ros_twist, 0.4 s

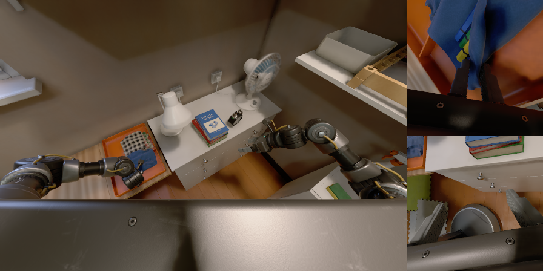R 433 -209 249, 23 60 -76, 69 -65 -30, 90. L 338 425 36, 28 49 -83, -41 -72 -56, 18. Base. Head 0 58. Camera 119 0 844, 53 0 -85, 0 -100 0

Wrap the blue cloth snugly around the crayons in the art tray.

right_twist: {linear: {x: 0.000, y: 0.000, z: 0.000}, angular: {x: 0.00, y: 0.00, z: 0.00}}
right_gripper: {position: 0.090}
left_twist: {linear: {x: 0.002, y: 0.002, z: 0.000}, angular: {x: 0.00, y: 0.00, z: 0.00}}
left_gripper: {position: 0.015}
cmd_vel: {linear: {x: 0.000, y: 0.000}, angular: {z: 0.000}}
head: {pan: 0.00, tilt: 0.00}
